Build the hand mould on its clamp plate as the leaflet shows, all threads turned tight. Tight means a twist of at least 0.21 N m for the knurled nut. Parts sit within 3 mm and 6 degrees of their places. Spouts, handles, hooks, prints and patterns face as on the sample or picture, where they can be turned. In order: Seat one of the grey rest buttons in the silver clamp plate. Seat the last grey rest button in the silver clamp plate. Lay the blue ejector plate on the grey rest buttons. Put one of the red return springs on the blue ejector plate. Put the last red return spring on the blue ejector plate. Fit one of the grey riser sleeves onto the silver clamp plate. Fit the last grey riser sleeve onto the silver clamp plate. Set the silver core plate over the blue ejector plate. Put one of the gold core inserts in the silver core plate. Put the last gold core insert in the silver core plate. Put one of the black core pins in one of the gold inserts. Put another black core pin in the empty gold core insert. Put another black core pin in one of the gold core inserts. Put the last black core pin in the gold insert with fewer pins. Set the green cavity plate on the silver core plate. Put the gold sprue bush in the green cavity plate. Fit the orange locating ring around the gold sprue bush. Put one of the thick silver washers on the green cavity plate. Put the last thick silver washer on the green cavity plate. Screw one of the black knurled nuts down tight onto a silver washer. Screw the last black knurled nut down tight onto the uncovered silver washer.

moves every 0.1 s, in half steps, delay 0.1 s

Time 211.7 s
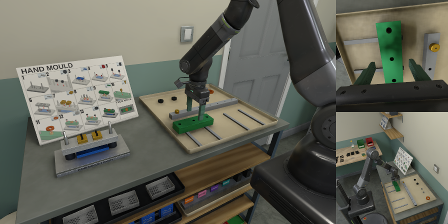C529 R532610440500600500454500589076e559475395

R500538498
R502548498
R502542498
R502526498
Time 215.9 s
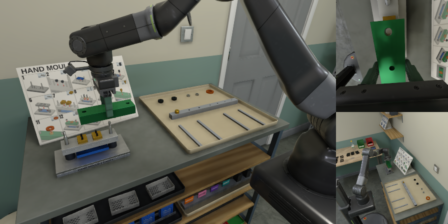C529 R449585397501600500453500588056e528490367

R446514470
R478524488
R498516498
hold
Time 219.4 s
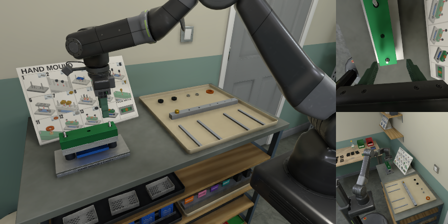C529 R450587403500600500461500592065e528491370

R580510572500516500500
R580510570500516500500
R582510570500514500500
R580508570500514500500
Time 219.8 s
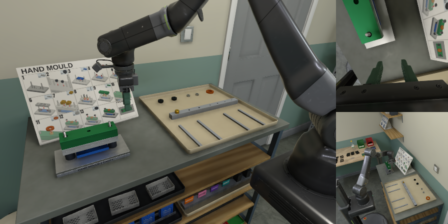C529 R466590419500600500472500596042e536485378

R580510570500516500500
R580510570502516500500
R582510570502516498500
R580508570500516498500
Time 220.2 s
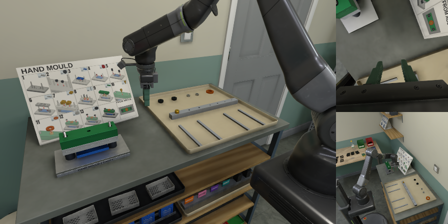C529 R483593434500600500483500599042e543482386

R580510572500516500500
R580510572500514500500
R580514570500514500500
R576520566500514500500
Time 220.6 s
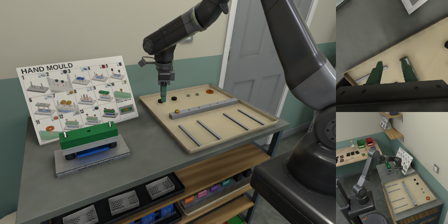C529 R500595449500600500494500600042e549481394

R564542554502512500500
R548562540502510500500
R526560522
R510542508500502500500
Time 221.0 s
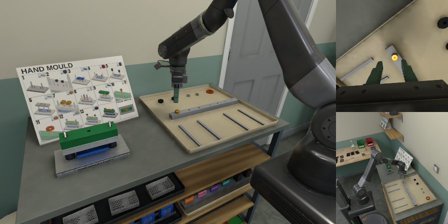C529 R513604461500600500503500600042e552484403

R504518498
R502504498
hold
hold
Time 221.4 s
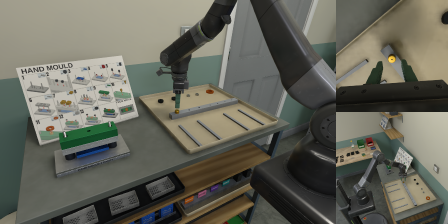C529 R514610462500600500504500600042e551487406

hold
R502498498
hold
R502500498
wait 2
R502498498
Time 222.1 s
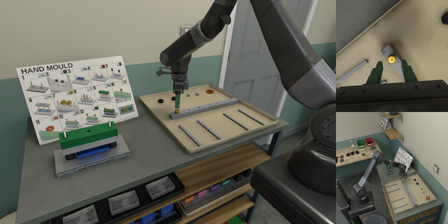C529 R514610462500600500504500600042e551487406

hold
R502502498
R502512498
R502524498
R502534500
R502534500
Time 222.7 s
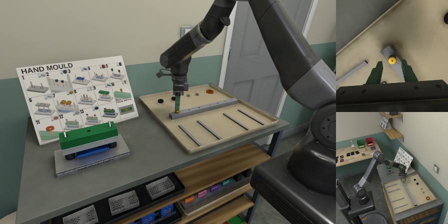C529 R514613462500600500504500600042e550488407

R502526498
R502514498
hold
hold
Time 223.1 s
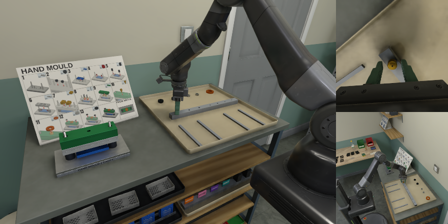C529 R514619462500600500504500600042e548491409

R502498500502500500460
R502498498500500500460
R500498498500500500460
hold
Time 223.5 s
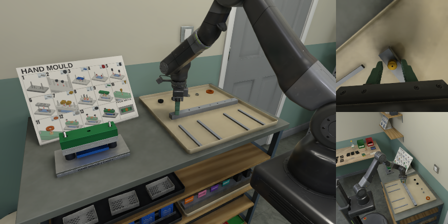C529 R514619462500600500504500600042e548491409

hold
R502500498500500500475
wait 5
R504484500
R502464498
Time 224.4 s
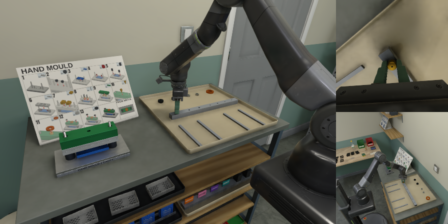C529 R514619462500600500504500600021e547492409

R498434494
R490416488
R470418470500504500500
R448436450500506500500
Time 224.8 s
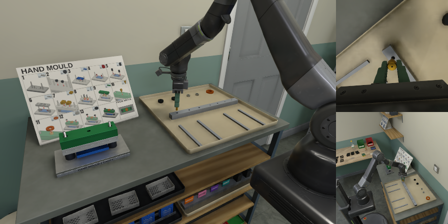C529 R513607461500600500504500600021e551485404

R430456436500506500500
R424470430500506500500
R424478428500508500500
R426478428498508500500
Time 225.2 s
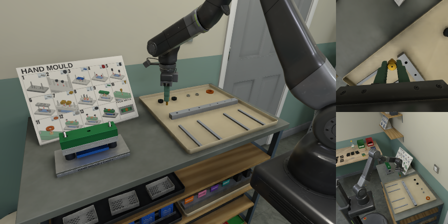C529 R499597449500600501509499600021e549481394

R424478430498506500500
R424478428500506500500
R426478428500508502500
R426476428500508502500
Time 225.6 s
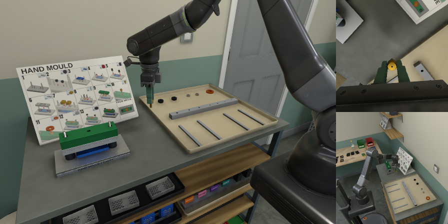C529 R483592434501600500514500599021e542482385

R426478430500506500500
R424478428500506500500
R424478428500508502500
R426478428500508502500
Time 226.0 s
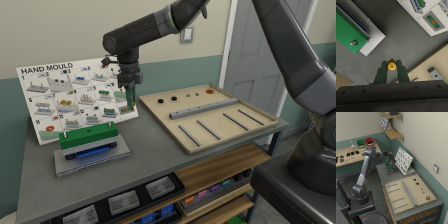C529 R466588418501600500519499598021e536485377

R426478430498506500500
R426476430498506500500
R426478428500508502500
R428482430500508502500
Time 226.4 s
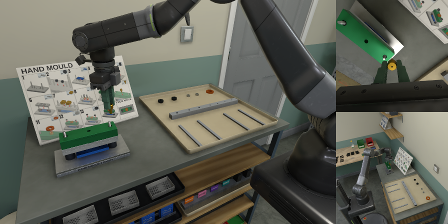C529 R450584403501600500524500597021e529490370

R442512442
R458542460500504500500
R480550480
R496538494
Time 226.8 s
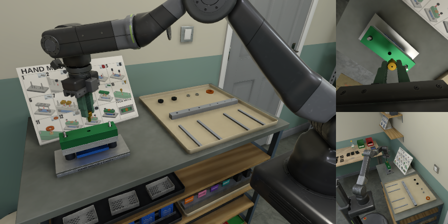C529 R437586391501600500529499596021e520499364

R504520500
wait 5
R504496500
hold
hold
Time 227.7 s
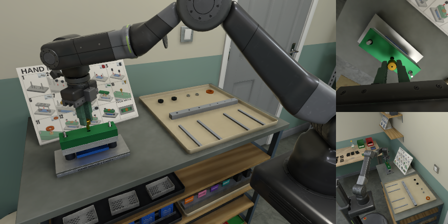C529 R436592391501600500529500596021e519502364

hold
R502506498500500502500
R502516498
R502528500500500502500
R502534500
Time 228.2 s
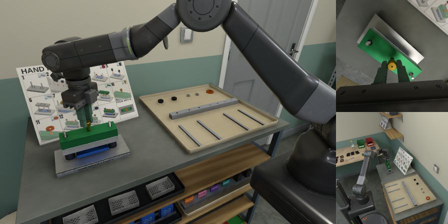C529 R436594391500600500529500596021e519502364

R504532500
R504528498
R502518498
hold
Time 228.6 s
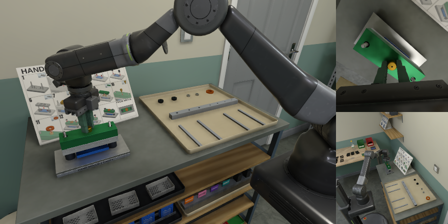C529 R436599391499600500529500596021e517504364

hold
R502504500
R502500500500500500510
hold
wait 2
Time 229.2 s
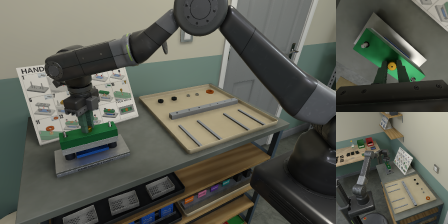C529 R436599391499600500529500596021e517504364

hold
hold
hold
hold
R504480498
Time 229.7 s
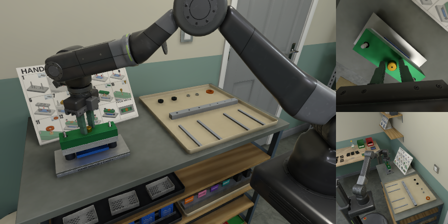C529 R435599391500600500529500596031e517504364

R506462500
R516438512
R530430530500500500537
R550452554
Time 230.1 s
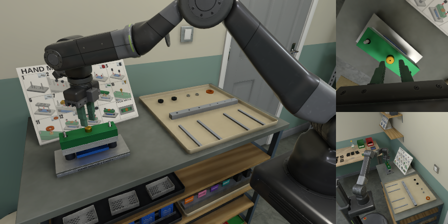C529 R437590392499600500529500596031e520500365

R568488574
R574506582
R576508584
R576508582
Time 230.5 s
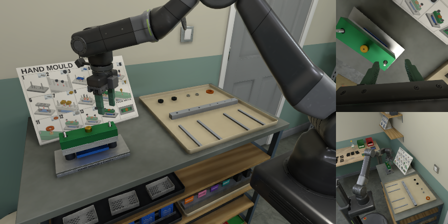C529 R451587408499600500529500596067e528492371

R576508582
R576510582
R576508582
R576508582
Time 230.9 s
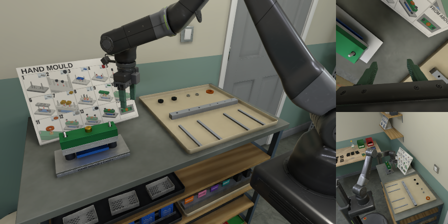C529 R466590426499600500529500596068e535487380

R576508582
R576508582
R576508582
R576510582
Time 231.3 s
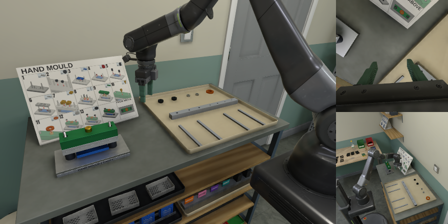C529 R482592443499600500529500596068e541485390

R576510584
R576510582
R576508582
R576508582
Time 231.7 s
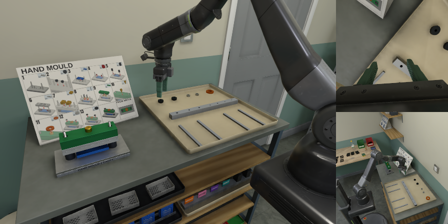C529 R498594461499600500529500596068e547485400

R576508582
R576508582
R576508582
R576510582500502498500
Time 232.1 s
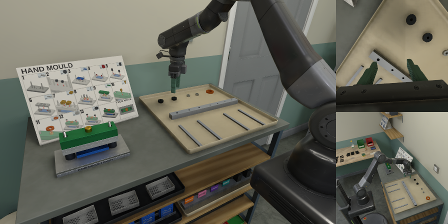C529 R514596479499600500529500596068e553488410

R574510582
R574510582
R574508582
R574508582
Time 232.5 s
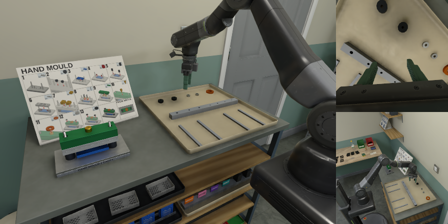C529 R529599497500600499530501596068e560493421

R576510582
R576510582
R574510582
R574508582
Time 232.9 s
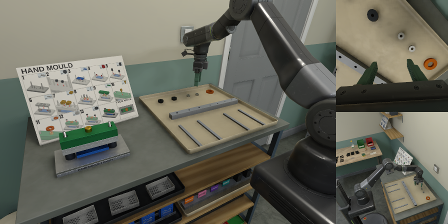C529 R545601515500600499530501596068e567501433

R574510580
R574512580
R570518578
R560540566
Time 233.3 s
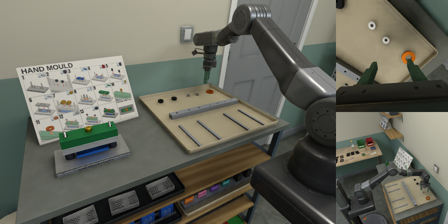C529 R561604533500600499530501596068e574514444

R546562550
R526560526
R510542510
R500520500
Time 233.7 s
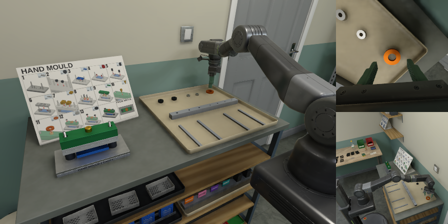C529 R569615542500600499530501596068e578531453

hold
hold
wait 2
R498498496
R496498494
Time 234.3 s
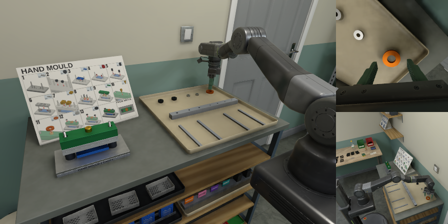C529 R569617542500600500530500596068e578533453

hold
hold
hold
R500506498
R500514500
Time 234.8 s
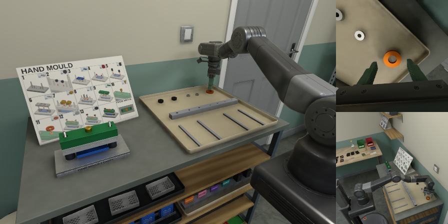C529 R569617542500600500530500596068e578533453

R500526500
R500534498
R500530496
R500516496
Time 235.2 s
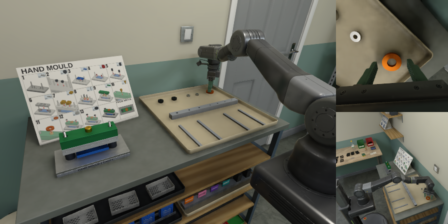C529 R569622542500600500530500596068e578536454

R500506498
hold
hold
R500498496502500500460
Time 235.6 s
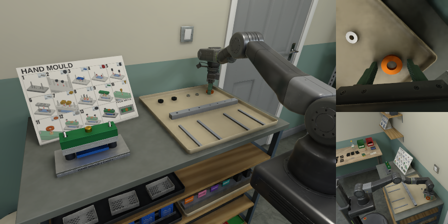C529 R569625542500600500530500596068e578538454

R500498496502500500460
R500498498500500500460
R500498498
R500498498500500500460
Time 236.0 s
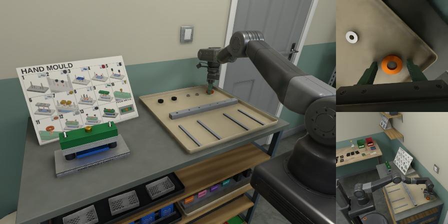C529 R569625542500600500530500596057e578537454

R500498496500500500490
R500498496500500500490
R500498498500500500490
hold
hold
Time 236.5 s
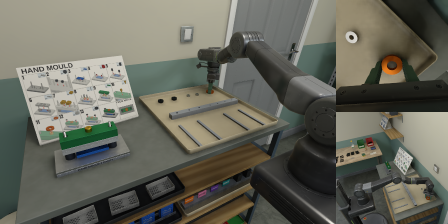C529 R569625542500600500530500596046e578537454

hold
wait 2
R500480496
R498460494
R490432486
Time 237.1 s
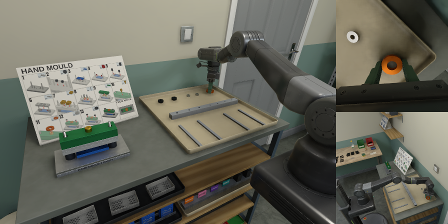C529 R569623542500600500530500596046e578537454

R478416474
R460420452
R442442432
R430464420
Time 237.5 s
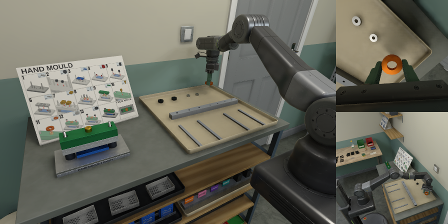C529 R563608535500600500530500595046e576522449

R428480416
R428486414
R428486414
R426486414
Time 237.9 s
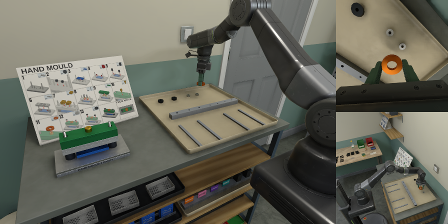C529 R547604518500600500530500596046e569506437

R426486414
R428486414
R428486416
R428486416
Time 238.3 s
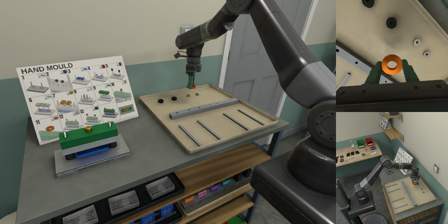C529 R531601500500600500530500596046e562497426

R428486416
R428486414
R428488414
R428486416
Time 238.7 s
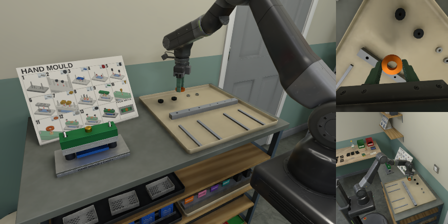C529 R516598482500600500530500596046e555490415

R428486416
R428486416
R428486416
R430488416
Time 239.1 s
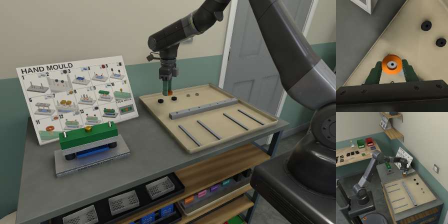C529 R500596464500600500530500596046e549487404

R430488416
R430486416
R430486416
R430486416
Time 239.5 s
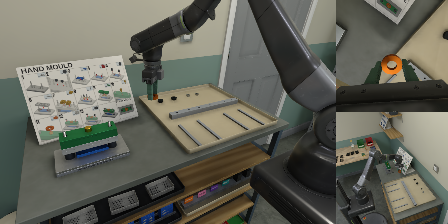C529 R484594446500600500530500596046e543486394

R428486416
R428486416
R430486416
R430486416500498500500
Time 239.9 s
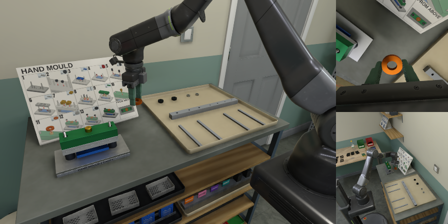C529 R469591428500600500530499596046e536487384

R430486416
R430486416
R430486416
R430488416
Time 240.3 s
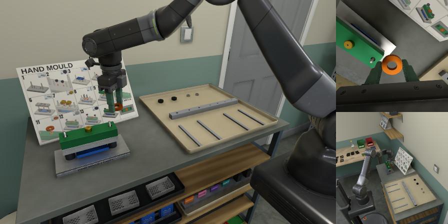C529 R453589411501600501529499596046e530490375

R430490418
R436504422
R444518434
R466530460
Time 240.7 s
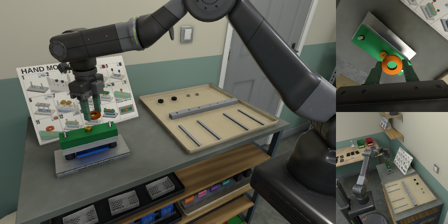C529 R438589394501600501529499596046e522498366

R490532486
R502520498
hold
hold
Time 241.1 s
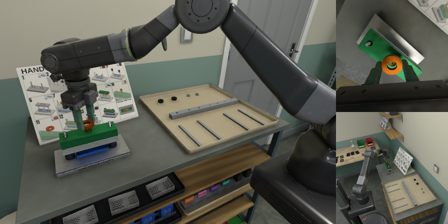C529 R435594391501600500529500596046e518503364

R504498498
hold
R506504500
R506510502
R506516502
R504516500
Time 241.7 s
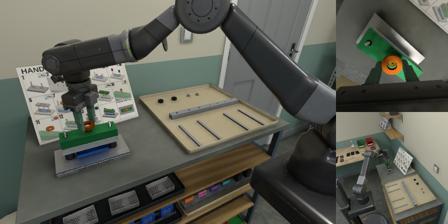C529 R436595391501600500529499596046e518503364

R504514498
R502512498
R502506500
R502502500498500502512
